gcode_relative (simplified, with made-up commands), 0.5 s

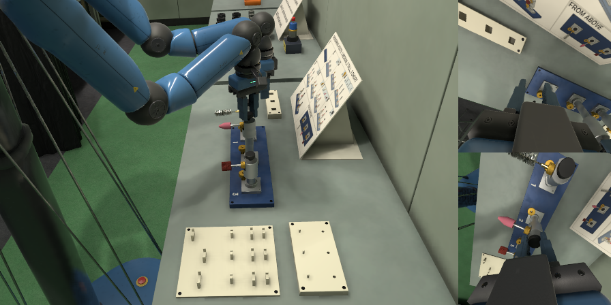R 515 27 178, 0 0 -100, 95 31 0, 24. L 620 216 142, 0 0 -100, 0 -100 0, 36. Base. Camera 257 -886 707, 17 80 -57, 97 -24 -5

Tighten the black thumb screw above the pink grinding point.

T1 G91 G1 X0.0 Y-0.5 Z0.1 A0.0 B0.0 C-64.2 S0.5
